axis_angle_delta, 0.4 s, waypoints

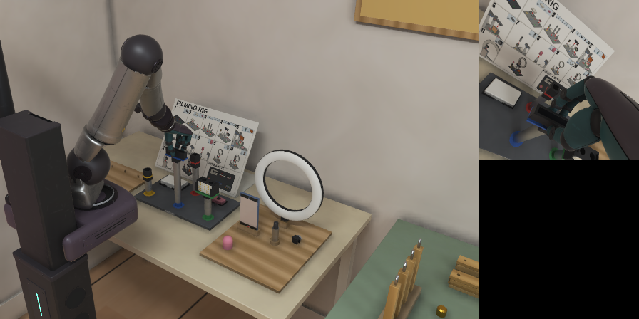R 465 49 979, 2 4 -100, 100 -1 2, 14, tips 15 29 125, 27 58 126, 6 59 124, -10 43 56, -22 42 51. Base. Camera -679 -1016 1781, 72 50 -47, 58 -81 2

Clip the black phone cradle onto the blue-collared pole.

position: -0.1 0.0 -0.2; rotation: 0.51 0.85 0.11 0.2; gripper: 3.4; thumb: 0.0 -0.6 -0.1; index: -0.1 1.4 -0.1; middle: 0.0 1.2 0.1; ring: 0.0 -0.2 0.6; little: 0.0 -0.2 0.5
base: 0.0 0.0 0.0
